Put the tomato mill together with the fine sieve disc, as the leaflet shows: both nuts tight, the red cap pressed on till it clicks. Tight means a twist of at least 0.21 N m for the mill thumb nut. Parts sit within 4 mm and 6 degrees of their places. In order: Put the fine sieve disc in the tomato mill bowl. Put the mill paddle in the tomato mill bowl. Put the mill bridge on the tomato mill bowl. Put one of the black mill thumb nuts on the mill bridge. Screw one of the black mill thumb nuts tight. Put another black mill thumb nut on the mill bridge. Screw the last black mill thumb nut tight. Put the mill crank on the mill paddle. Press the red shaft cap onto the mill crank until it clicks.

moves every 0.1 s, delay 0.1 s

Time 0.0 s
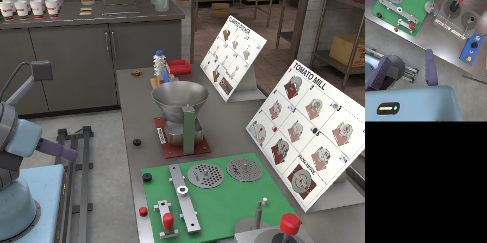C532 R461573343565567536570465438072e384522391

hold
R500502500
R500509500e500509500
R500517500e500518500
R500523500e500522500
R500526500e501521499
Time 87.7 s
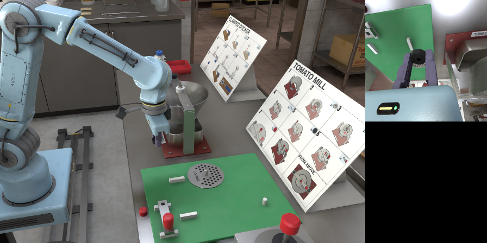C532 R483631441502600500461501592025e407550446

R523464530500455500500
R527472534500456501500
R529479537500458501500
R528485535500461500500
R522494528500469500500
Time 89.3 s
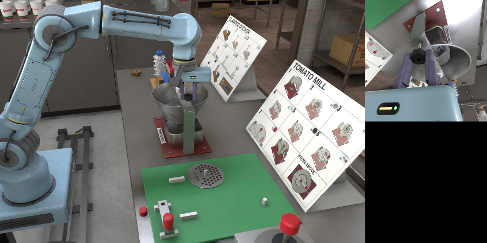C532 R502614466501600499400501501025e422557450

R500506499
R500506500
R500506501
R500505500
R500505500
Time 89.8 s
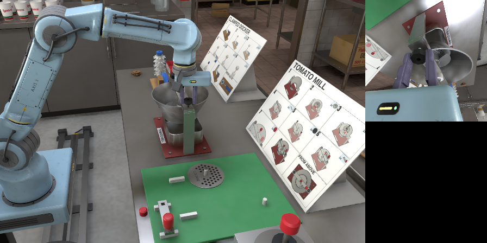C532 R502617466501600500400501500025e422557450

R500505500
R500504500
hold
hold
R501501502500518500500
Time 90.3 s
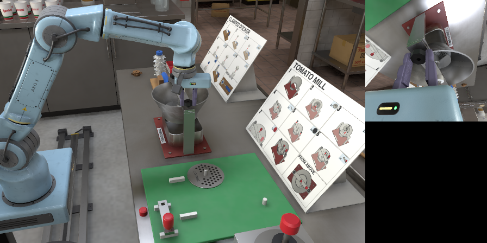C532 R502619466501600500400501500025e423557450

R501500504500536500500
R503500504500546499500
R503500504500550499500
R504500504500552500500
R505500503500552500500
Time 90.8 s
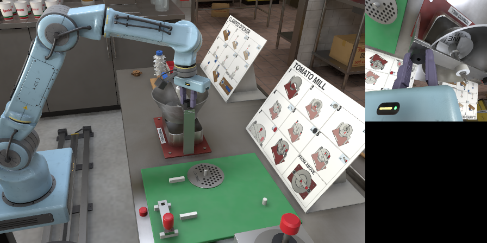C532 R503619468501600501426500567025e423558453

R506500502500552500500
R506500501500554500500
R506500500500554499500
R506500498500554500500
R506500497500554500500
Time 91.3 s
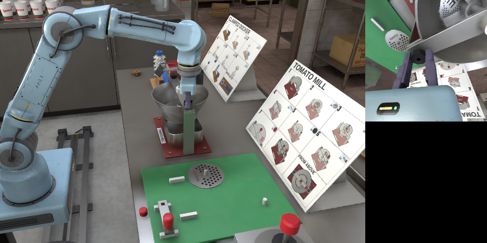C532 R506619469501600501516499599025e425559459

R505500496500554500500
R504500495500555500500
R503500494500556500500
R502500494500558500500
R501500493500556500500
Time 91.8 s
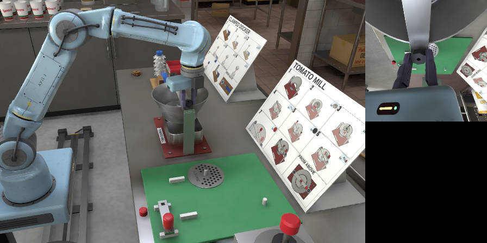C532 R508619467501600500593499536025e426561464

R499500493500556500500
R498500494500558500500
R497500494500557500500
R496500495500556500500
R495500496500554500500
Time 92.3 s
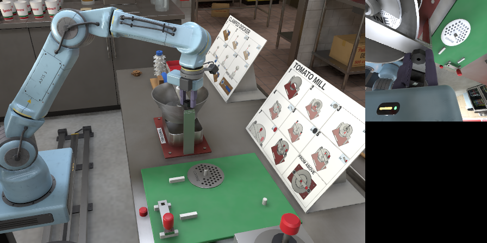C532 R508619464501600500577500436025e426562470

R495500497500547500500
R496500498500539500500
R497500499500525499500
R498500500500514500510
R499500500500505500508
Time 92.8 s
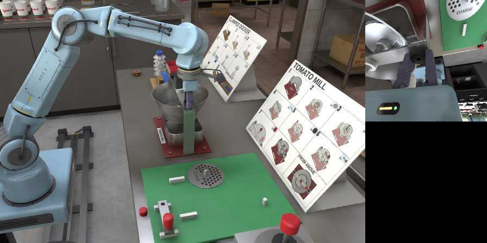C532 R506619463501600500517500401025e425563475

hold
hold
hold
hold
R501500500500495500500
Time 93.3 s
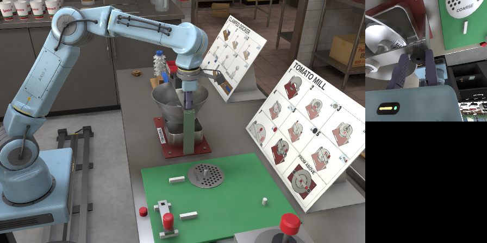C532 R505619463501600500514500401033e425563476

R504500499500482500500
R506500498500467500500
R507500500500454500500
R506500504500448500500
R505500506500444500500
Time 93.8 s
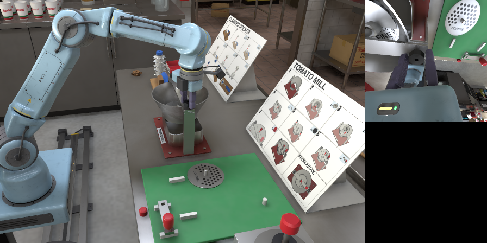C532 R508619463501600501564500423033e426563472

R504500506500444500500
R503499507500444500500
R501500508500444500500
R499500508500444500500
R497500507499444500500
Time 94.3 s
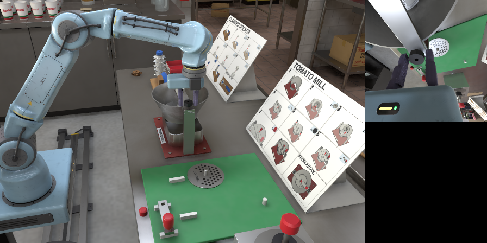C532 R509619466501600501600499507033e428562466

R496500506499445500500
R495500506500445500500
R494500505500444500500
R493500503500445500500
R492500501500444500500
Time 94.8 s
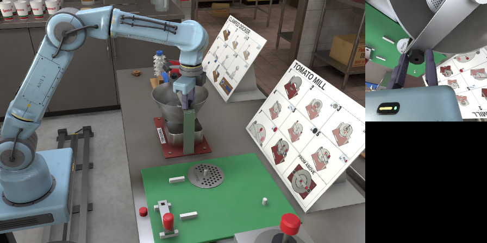C532 R507619470501600501533499594033e426560461

R492500500500446500500
R493500499499447500500
R494500497500447500500
R494500496500447500500
R495500494500448500500
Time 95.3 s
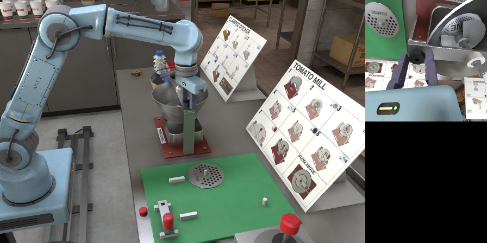C532 R503619469501600501438500578033e423558455

R496500494500448500500
R497500493500448500500
R498500493500449500500
R500499493500449500500
R502500493500449500500
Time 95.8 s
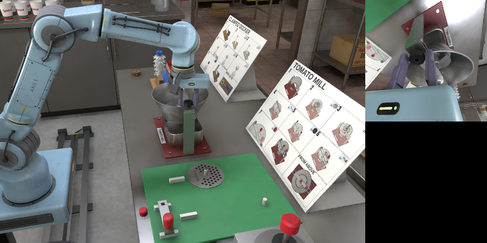C532 R501619466501600500400501493033e422557449

R502500494500452500500
R503500495500457500500
R504500497500466500500
R504500499500477500500
R503500501500486500485
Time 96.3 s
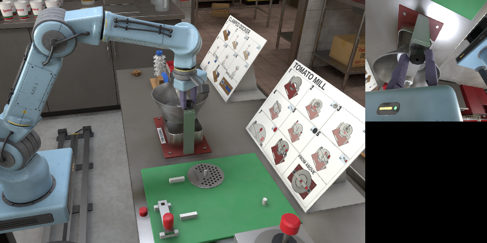C532 R503619463501600500434501425033e423558444

hold
R500500500500499500500
hold
hold
hold
R500500500500500500490
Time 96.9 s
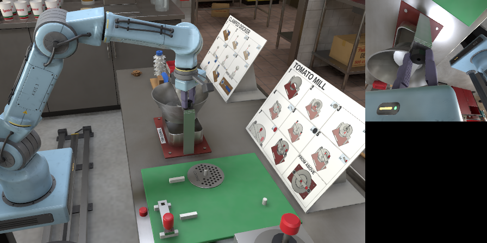C532 R503619464501600500440501420026e424558444

hold
hold
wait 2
R499500501500518500500
R497500503500536500500
R497500504500546500500
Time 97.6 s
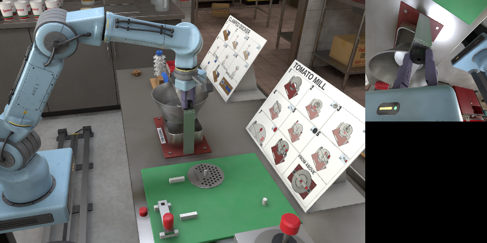C532 R503619464501600500432501426025e424558444

R498500505500549500500
R499500505500550500500
R500500505500550500500
R501500505500550499500
R502500505500552499500
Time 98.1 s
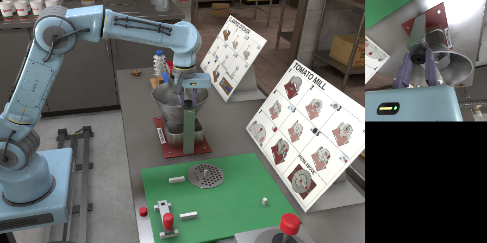C532 R502619466501600500400501507025e423557449

R503500505500553500500
R504500504500553500500
R505500503500553500500
R506500502500553500500
R506500501500553500500
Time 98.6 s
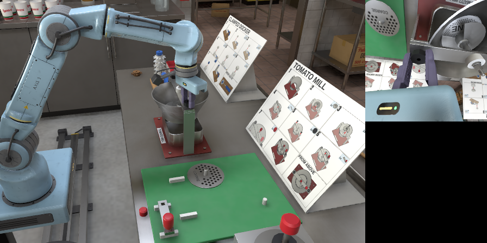C532 R503619469501600501443500582025e423558455

R506500500500553500500
R506500499500554500500
R506500498500555500500
R505500496500555500500
R505500495500554500500
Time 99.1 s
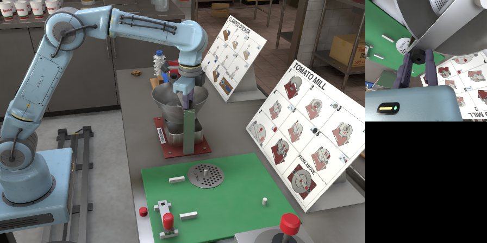C532 R506619469501600500539499592025e426560461

R504500495500555500500
R502500494500555500500
R501500494500555500500
R500500494500554500500
R499500494500555500500
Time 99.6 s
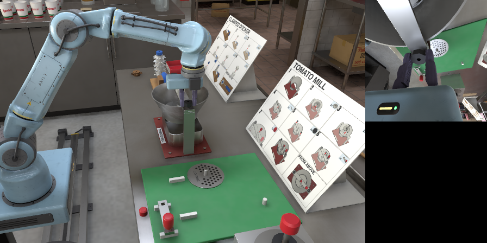C532 R508619466501600501600499503025e427562466

R497500494500555500500
R496500495500554500500
R496500496500553500500e497503516
R495500497500548500500
R496500498500539500500
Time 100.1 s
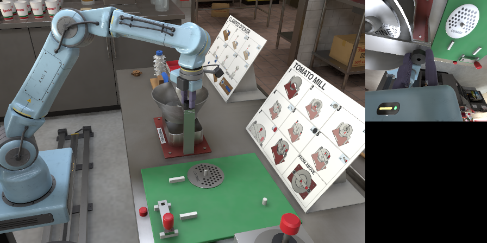C532 R507619464501600501563500422025e426563472

R497500499500526500500
R498500499500514500510
R499500500500506500508
hold
hold
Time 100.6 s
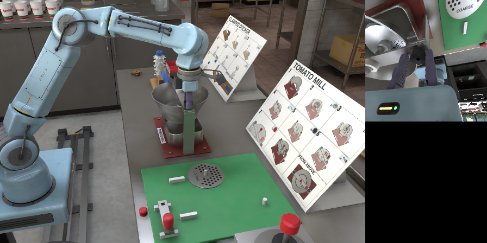C532 R506619463501600500514500401035e425564476

R501500500500496500500
R503500499500483500500
R505500498500469500500
R506500500500456500500
R506500503500448500500
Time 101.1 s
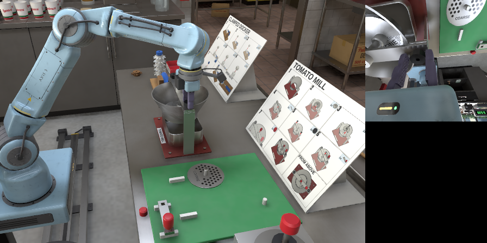C532 R507619462501600500538500408034e426563474

R505500506500445500500
R504500506500444500500
R503500508500443500500
R502500508500444500500
R499500508500443500500
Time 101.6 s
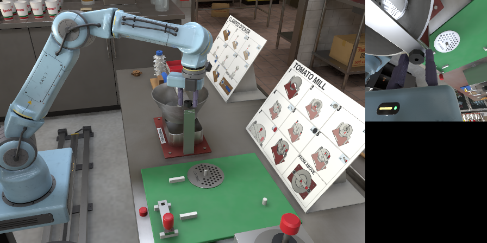C532 R509619465501600501599499483034e427562467

R498500507500444500500
R496500507500444500500
R495500506499445500500
R493500505499444500500
R493500503500445500500
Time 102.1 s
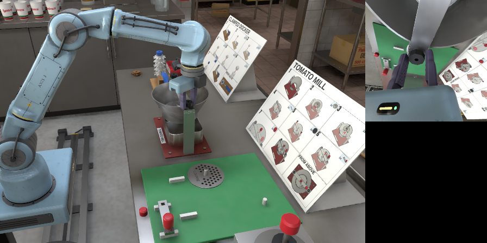C532 R508619469501600501562499578034e426561462

R493500501500445500500
R492499500500445500500
R492500499500446500500
R493500497500447500500
R494500496500447500500
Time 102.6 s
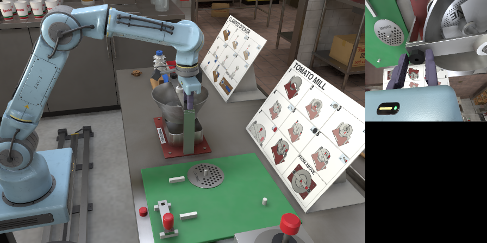C532 R504619470501600501466500594034e424558456

R495500495500448500500
R496500494500448500500
R497500494500449500500
R498500493500448500500
R500500492500449499500
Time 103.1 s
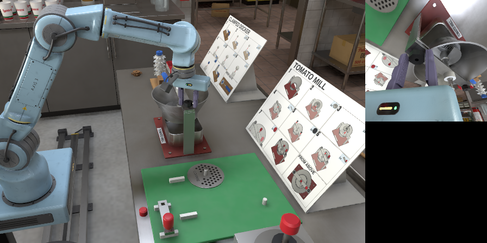C532 R501619467501600501406501533034e422557450

R502500493500449499500
R503500494500451500500
R503500495500456500500
R503500496500465500500
R503500499500476500500
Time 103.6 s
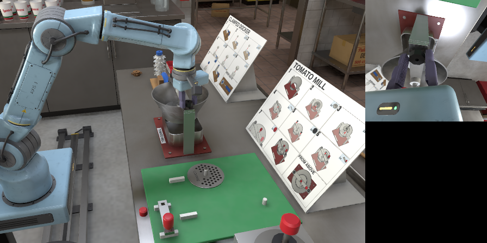C532 R502619464501600501418502443034e423557445

R503500501500486500485
R502500501500493500500
hold
hold
hold
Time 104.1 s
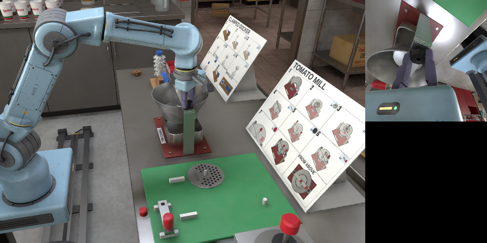C532 R503619464502600501441501420026e424558444

hold
R499500501500518500490
R498500503500537500500
R498500504500545500500
R498500505500549500500
R499500505500551500500
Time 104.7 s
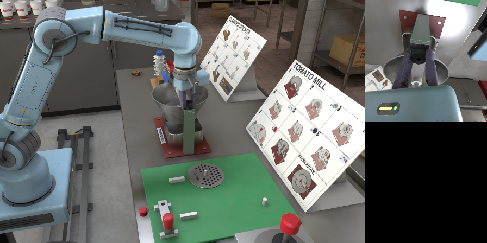C532 R502619465501600501412502452026e423558446

R500500505500551500500
R501500505500551500500
R502500505500552500500
R503500505500553500500
R504500504500552500500
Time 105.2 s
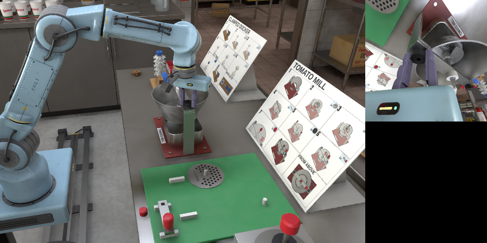C532 R502619468501600501411501545025e423557452

R505500503500553500500
R505500502500553500500
R506500501500554500500
R506500500500554500500
R506500499500555500500
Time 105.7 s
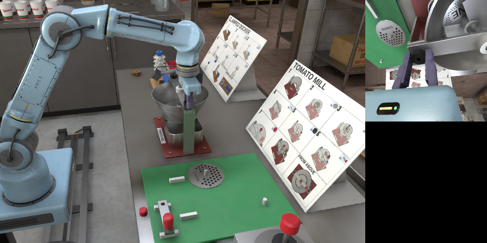C532 R504619469501600500478500597025e424559457

R506500498500554500500
R505500496500556500500
R504500495500555500500
R504500495500555500500
R502500494500555500500
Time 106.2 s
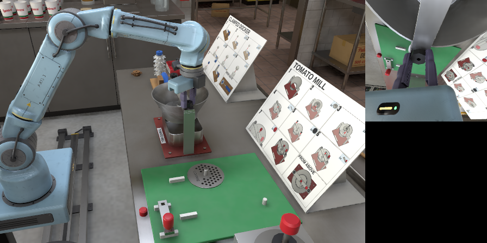C532 R508619468501600500579499561025e426561463

R501500494500556499500
R500500494500556499500
R499500494500554499500
R498500494500555500500
R496500495500555500500
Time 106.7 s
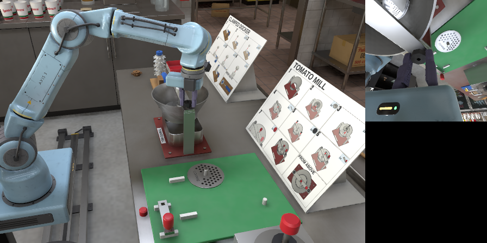C532 R508619465501600500593499463025e427562468

R496500496500553500500
R496500497500548500500
R496500498500539500500
R497500499500526500500
R498500499500515500510
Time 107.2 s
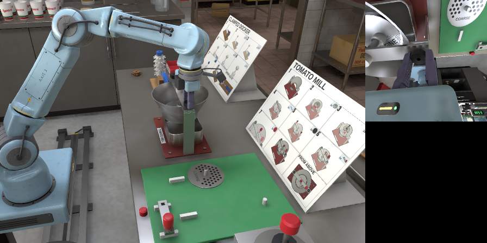C532 R506619463501600500528500404025e425563474

R499500500500506500508
hold
hold
R501500500500495500500
R503500499500483500500
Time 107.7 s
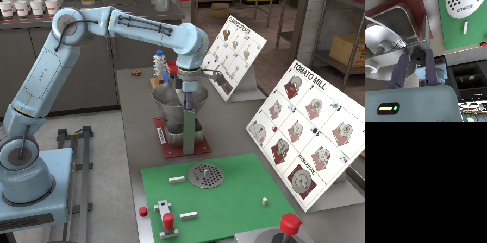C532 R506619463501600500514500401034e425563475

R505500498500469500500
R506500500500456500500
R506500503500448500500
R505500506500445500500
R504500507500444500500
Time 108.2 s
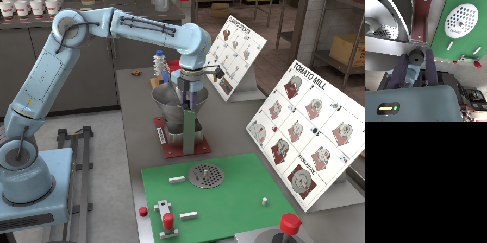C532 R508619463501600500570499429034e427563470

R503500507500444500500
R502500508500443500500
R499500508500444500500
R497500508500444500500
R496500506500445500500
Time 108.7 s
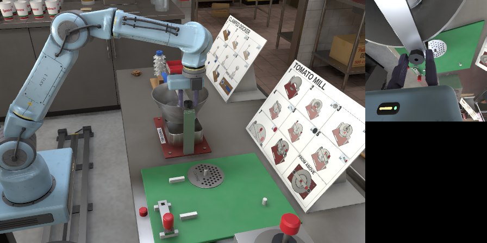C532 R509619467502600501596498526034e427562464

R495500506500445500500
R494500505499444500500
R493500503499445500500
R493500501500445500500
R493500500500446500500
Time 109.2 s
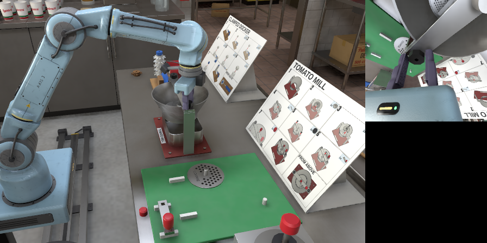C532 R506619470502600500525499597034e425560459

R492500499500446500500
R493499498500447500500
R494500495500447500500
R495501495500448500500
R495500494500448500500
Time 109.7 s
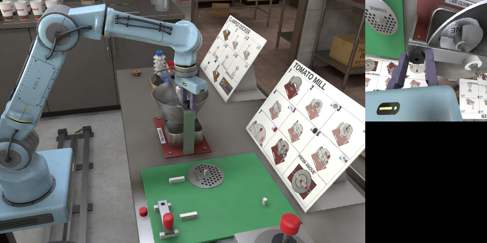C532 R503619469501600501432500573034e423558453

R497499493500449500500
R499500493500450500500
R500500493500449500500
R501500493500448499500
R502500493500451499500
